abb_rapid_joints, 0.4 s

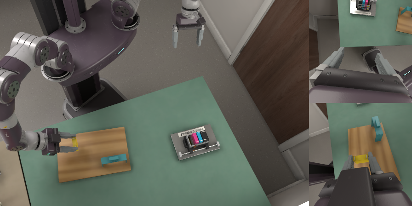R joints 63 33 29 107 -126 -56 12, 304 -338 98, 42 64 -65, 84 -55 -1, 45. L joints 30 0 -1 135 36 42 89, 357 254 282, 35 -26 -90, -58 -82 1, 94. Torso joints 752. Base. Camera 690 -420 1234, -22 36 -91, 71 69 10
T_ROB_R: MoveAbsJ [62.5,32.9,29.0,107.2,-126.4,-55.6,11.8], vmax, fine, tool0;
T_ROB_R: g_MoveTo 45.1;
T_ROB_L: MoveAbsJ [29.6,0.1,-1.5,134.7,36.5,41.8,88.7], vmax, fine, tool0;
T_ROB_L: g_MoveTo 94.0;
Set_torso [751.8];
Set_base [0.0,0.0,0.0];

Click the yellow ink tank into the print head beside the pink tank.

T_ROB_R: MoveAbsJ [46.8,28.1,31.1,111.1,-111.6,-53.0,11.9], vmax, fine, tool0;
T_ROB_R: g_MoveTo 35.1;
T_ROB_L: MoveAbsJ [29.7,0.1,-1.5,134.6,36.5,41.9,88.6], vmax, fine, tool0;
